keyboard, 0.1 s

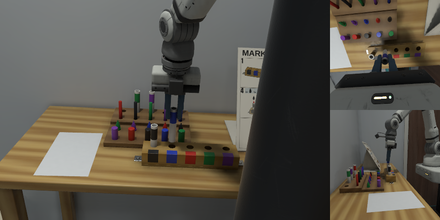R 35 328 672, 0 99 11, 100 0 -1, 17. Base. Camera 463, 2 43 90, 100 -4 0

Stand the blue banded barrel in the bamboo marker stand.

> x17
